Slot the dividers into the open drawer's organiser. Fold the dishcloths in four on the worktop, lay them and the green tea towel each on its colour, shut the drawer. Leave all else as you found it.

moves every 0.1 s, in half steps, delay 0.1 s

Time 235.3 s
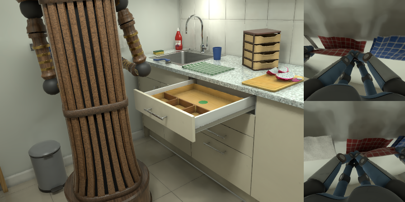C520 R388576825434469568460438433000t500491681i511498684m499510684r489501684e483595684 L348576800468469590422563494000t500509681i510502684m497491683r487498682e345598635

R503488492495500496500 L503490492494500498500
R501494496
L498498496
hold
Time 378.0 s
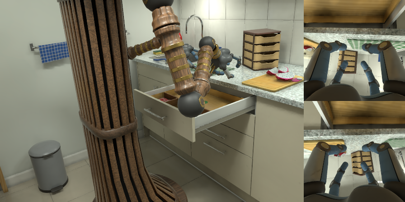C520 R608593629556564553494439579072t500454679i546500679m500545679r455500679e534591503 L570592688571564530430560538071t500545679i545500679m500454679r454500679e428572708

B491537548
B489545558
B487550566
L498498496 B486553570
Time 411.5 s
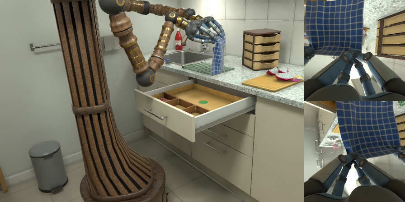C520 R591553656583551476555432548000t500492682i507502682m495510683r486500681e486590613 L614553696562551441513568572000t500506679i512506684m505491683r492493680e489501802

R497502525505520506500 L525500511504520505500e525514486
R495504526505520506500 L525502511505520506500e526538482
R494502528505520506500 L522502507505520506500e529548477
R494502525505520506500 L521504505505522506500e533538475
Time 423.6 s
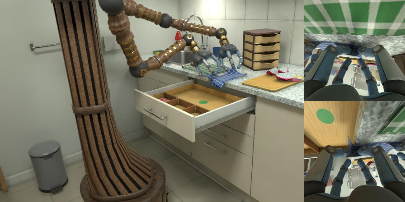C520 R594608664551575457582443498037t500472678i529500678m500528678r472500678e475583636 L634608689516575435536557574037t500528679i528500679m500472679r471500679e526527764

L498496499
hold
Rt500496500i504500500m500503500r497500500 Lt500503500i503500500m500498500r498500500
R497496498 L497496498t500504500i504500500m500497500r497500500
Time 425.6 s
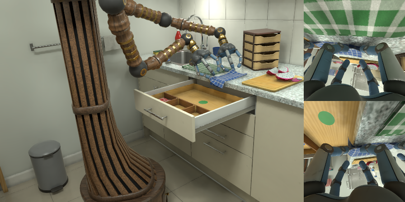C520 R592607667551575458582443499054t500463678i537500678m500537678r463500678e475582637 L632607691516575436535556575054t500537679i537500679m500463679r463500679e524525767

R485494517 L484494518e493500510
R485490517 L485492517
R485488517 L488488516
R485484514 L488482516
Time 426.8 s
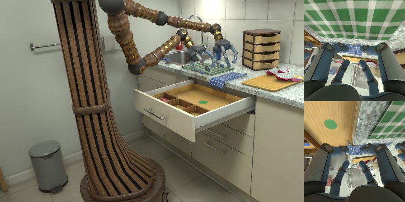C520 R586601676551575458583444499054t500463678i537500678m500537678r463500678e473580642 L627601701516575436535556575054t500537679i537500679m500463679r463500679e518523775

hold
hold
L498498496
R499498494
L498496496
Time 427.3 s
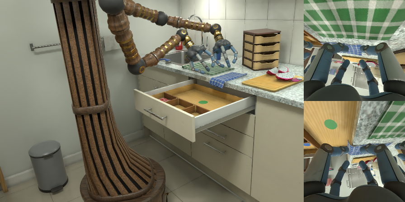C520 R586601676551575458583444499054t500463678i537500678m500537678r463500678e473580642 L627601701516575436535556575054t500537679i537500679m500463679r463500679e518523775

hold
hold
hold
R497498498501500498500t500493500i506500500m500507500r493500500 L496496499t500505500i505500500m500494500r494500500
R495498494502500497500t500488500i512500500m500512500r488500500 L493496502500498500500t500509500i508500500m500491500r491500500
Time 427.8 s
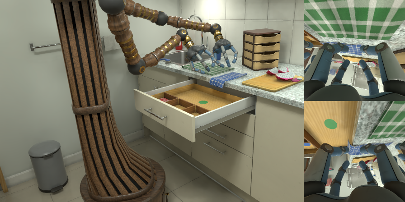C520 R586601675551575458583444499055t500463678i537500678m500537678r463500678e473580642 L627601700516575436535556575055t500537679i538500679m500463679r463500679e518523775

R490498490504500495500t500484500i516500500m500516500r484500500 L489492505500494500500
R488498486508498493500t500486500i515500500m500515500r485500500 L484488508500492500500
R483500483510496490500 L477486511500488497500t500501500i502500500e474490528
R481500479513498489500 L472484514500486497500
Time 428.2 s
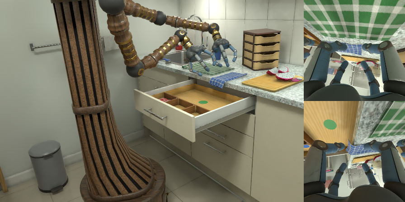C520 R584601673556574463579439497093t500444678i556500678m500556678r444500679e469584636 L624599703520575437530556577072t500546679i545500679m500455679r454500679e513521781

R481500476514498488500 L470480518500484497500
R479500475516496485500 L467478521500482497500
R478500472517496483500 L463480520500480497500
R481498471517496483500 L463480520498478499500
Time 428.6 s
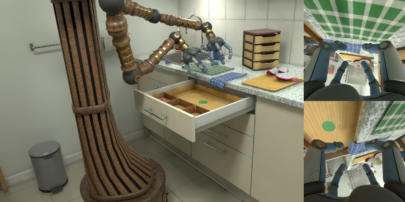C520 R580601668565571473572431491095t500443678i557500678m500558678r442500678e465591621 L617595708531574440520556580072t500546679i546500679m500454679r454500679e503517790

R485500474517496483500 L463482520498478499500e456470537
R488502476519494484500 L461488519500480497500
R492502477519492487500 L463492517500480497500
R494502478519492487500 L461492516500480497500
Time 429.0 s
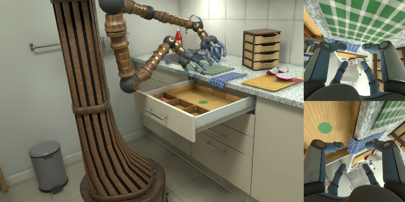C520 R578601664574566486564425483095t500443678i557500678m500558678r442500678e463597602 L610592713542573446508556582072t500546679i546500679m500454679r454500679e493510798

R494504478519492487500 L461494516500480497500
R495506476518490489500 L462494514500480497500e467470521
R498508476520490490500 L462496514500478497500
R498510476521490488500 L461496513500478497500
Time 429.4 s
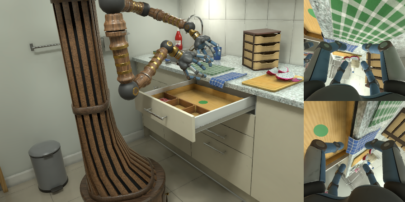C520 R577602661579561498559423477095t500443678i557500678m500558678r442500678e463599587 L603592716550572452498556582072t500546679i546500679m500454679r454500679e487504802

R498512476519490487500 L459496512501480496500
R498514476519490487500 L461496513499480494500
R499516477521490488500e508484404 L463494513498478496500
R502516477521490488500 L462496512500478497500
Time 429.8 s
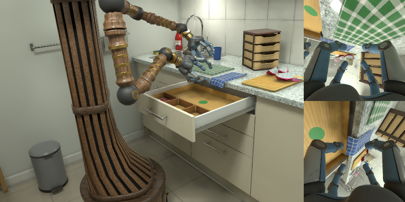C520 R577605656585551514553421468095t500443678i557500678m500558678r442500678e464597560 L594591721561570462485558580072t500546679i546500679m500454679r454500679e470515806

R502518477519490487500 L462498512501480496500
R502520477519490487500 L462496512501480496500
R503520480521488488500 L460496510501478496500
R504520481521490488500 L461498509500478497500
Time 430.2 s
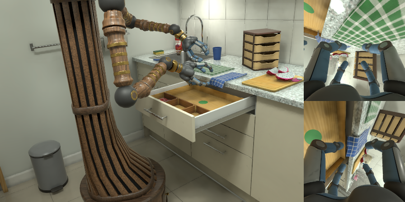C520 R578609652587541526549422461095t500443678i557500678m500558678r442500678e464593547 L587590724567568471475558578072t500546679i546500679m500454679r454500679e458526805

R503522482519490487500 L462498507500478497500
R503522482519490487500 L461498509501478496500
R503522485520488490500 L462498507501480496500
R505524486519488494500e487490478 L464498506500480497500
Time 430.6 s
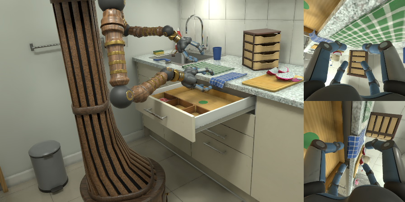C520 R580614649588527539545425452095t500443678i557500678m500558678r442500678e459589536 L578590727574566483463559572072t500546679i546500679m500454679r454500679e441543798

R505524489516488495500 L466500505500482497500
R507524490514488495500 L470500503500484497500
R505520494512490497500 L476498502501488498500
R502516494508494499500 L482498501501490498500
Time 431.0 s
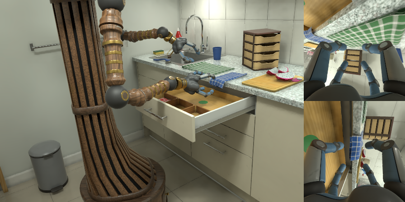C520 R581618648585520548546429448095t500443678i557500678m500558678r442500678e456588534 L573590728576564491457561567072t500546679i546500679m500454679r454500679e434549794

R501510496506496499500 L488498499
R501506496 L493500500500496500500
R500502497503498500500
L498498496
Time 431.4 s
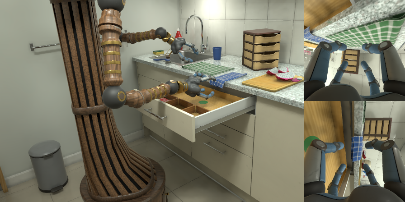C520 R581620648584517552548431446095t500443678i557500678m500558678r442500678e452589536 L571590729577564495454561565072t500546679i546500679m500454679r454500679e431553791

R500498497500500500500
hold
hold
R504500501
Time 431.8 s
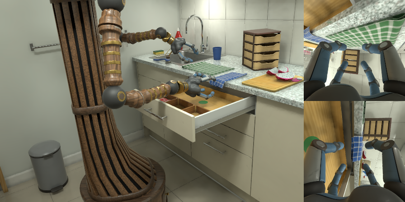C520 R581620648584518552548431446095t500443678i557500678m500558678r442500678e452589536 L571590729577564495454561565072t500546679i546500679m500454679r454500679e431553791

R509502504
R518504509
R525504513e523508519 L498498499
R525502516e526508519
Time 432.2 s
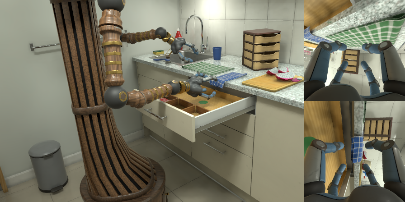C520 R585621649584518552548431446095t500443678i557500678m500558678r442500678e454590538 L571590729577564495454561565072t500546679i546500679m500454679r454500679e431553791

R525500516e526508519
R527500515e525508521
R528498516e526508522
R527498517e525506523
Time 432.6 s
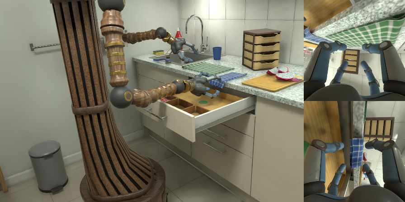C520 R591622653584518552548430446095t500443678i557500678m500558678r442500678e459592543 L571590729577564495454561565072t500546679i546500679m500454679r454500679e431553791

R524498515e523506522
R519500511e517504517
R512498507e513504512
R504498501e505502506
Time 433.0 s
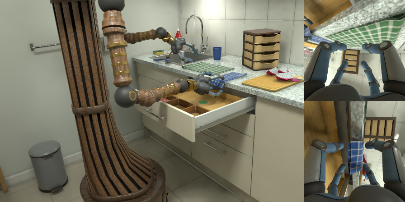C520 R597622657584518552548431446095t500443678i557500678m500558678r442500678e464593547 L571590729577564495454561565072t500546679i546500679m500454679r454500679e431553791

Re503500502
hold
hold
R500496497t500502500i498500500m500498500r502500500
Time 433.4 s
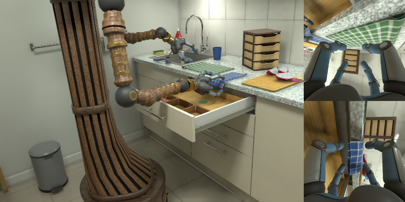C520 R597622657584518552548431446095t500443678i557500678m500558678r442500678e465593548 L571590729577564495454561565072t500546679i546500679m500454679r454500679e431553791

R500492500500500497500t500503499i495500499m500495499r505500499
R498490499t500513497i480500495m500480495r520500495
R498490499t500503501i497500501m500497501r503500501
R498492496t500501502i500500502m500500502r500500502
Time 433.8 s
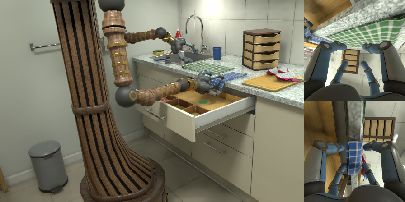C520 R597620657584517552547430446076t500451677i546500676m500546676r454500676e465594548 L571590729577564495454561565072t500546679i546500679m500454679r454500679e431553791

R495494496t500506499i492500499m500492499r508500499
R495494496t500521493i471500489m500471489r529500489
R495494496t500530487i458500479m500458479r542500479
R494494495t500523491i469500485m500469485r531500485
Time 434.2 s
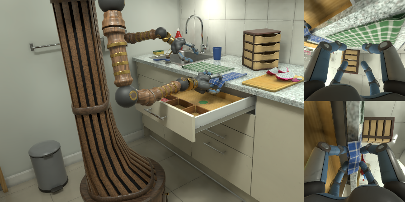C520 R597619657584517552547430446046t500464674i529500672m500530672r470500672e465593547 L571590729577564495454561565072t500546679i546500679m500454679r454500679e431553791

R494494495t500509499i489500498m500489498r511500498
R496496495t500479512i533500518m499532517r468502517
R495496496t500477512i538501518m498536517r464503517
R495496496t500485507i527500511m499527511r473501511
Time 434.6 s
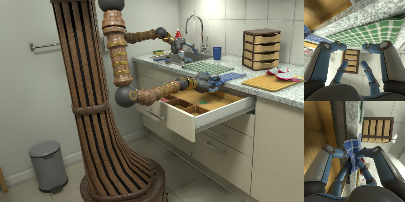C520 R596618656584517552547430446054t500462678i536500678m500536678r464500678e464593545 L571590729577564495454561565072t500546679i546500679m500454679r454500679e431553791

R495496496t500501501i503500502m500503502r497500502
R495494496t500507497i487500496m500488496r512500496
R495494496t500513494i477500491m500477491r523500491
R495496496t500520491i468500485m500468485r532500485
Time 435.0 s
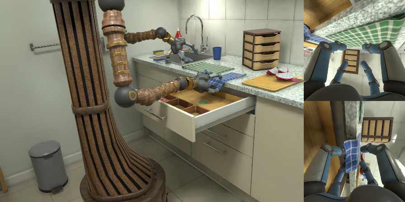C520 R595618656584517552547430446046t500467676i531500676m500532676r468500676e464592545 L571590729577564495454561565072t500546679i546500679m500454679r454500679e431553791

R495496496t500523489i467500481m500467481r533500481
R496496495t500519490i474500484m500474484r526500484
R496496495t500509496i488500494m499487493r514501493
Rt500503500i494500499m498493498r508502498
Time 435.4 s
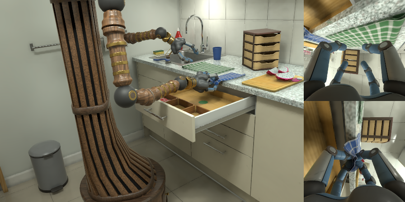C520 R595617655584517552547430446008t500484669i510500666m502511667r488498667e464592544 L571590729577564495454561565072t500546679i546500679m500454679r454500679e431553791

Rt500499502i499500502m498498501r503502500
Rt500497503i503500503m499502503r499502502
Rt500495504i505500505m499505504r496502504
Rt500495504i507500505m499506504r494501504
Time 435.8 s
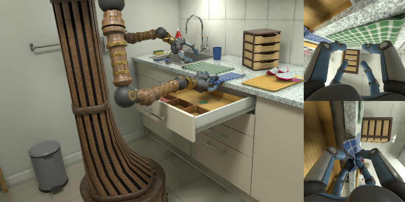C520 R594617655584517552547430446013t500481673i512500670m501514671r486499671e464592544 L571590729577564495454561565072t500546679i546500679m500454679r454500679e431553791

Rt500495503i507500504m499506504r494501504
Rt500497502i506500503m500505503r494500503
Rt500498502i505500503m500505503r495500503
Rt500498501i504500502m500504502r496500502
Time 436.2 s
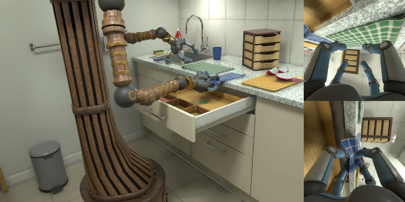C520 R594617655584517552547430446025t500476677i520500676m500520676r479500676e464592544 L571590729577564495454561565072t500546679i546500679m500454679r454500679e431553791

Rm500503502
Rt500499501i502500501
Rr499500501
R497498498r499500501
R495498496500500503500i502500501m500502501r498500501
R495498496t500501500i501500500m500500501r500500501
R495498496t500506498i493500497m500493497r508500497
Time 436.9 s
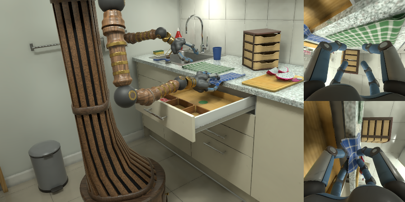C520 R594617655584518552548430446031t500474679i524500678m500525678r475500678e465592542 L571590729577564495454561565072t500546679i546500679m500454679r454500679e431553791

R494496495t500513494i482500491m500482490r518500490
R494496495t500520489i471500483m500471482r529500482
R494498495t500522486i469500478m500469478r531500478
R495498496t500518488i474499481m498473481
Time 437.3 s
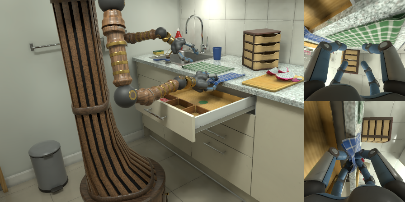C520 R593617655584518552548430446007t500485673i511501672m502512672r488498672e464591542 L571590729577564495454561565072t500546679i546500679m500454679r454500679e431553791

R495498496t500518488i473499480m497474481r526504481
R495498496
R495498496m497473480
R495498496e505498494
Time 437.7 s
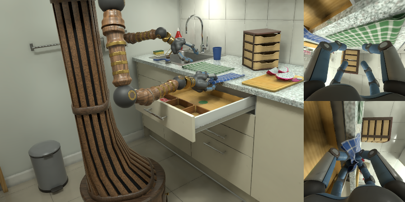C520 R592616654584518552548430446005t500486674i511500672m503511672r490496671e464591541 L571590729577564495454561565072t500546679i546500679m500454679r454500679e431553791

R495498496t500519487r526504480
hold
R496498495
hold
